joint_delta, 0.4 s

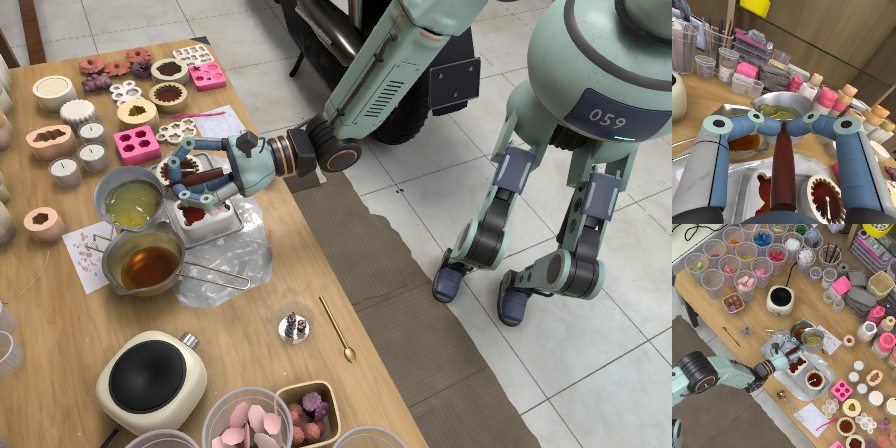R joints 50 80 72 -1 -64 106, 436 -627 136, 65 -76 -9, -76 -64 -12, 10, tips 0 -13 131, 10 6 132, -13 8 132. Torso joints 159. Camera 785 -311 657, -58 -11 -80, -32 94 10

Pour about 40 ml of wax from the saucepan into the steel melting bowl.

R500500500500498500490t500512492i478490478m522490481
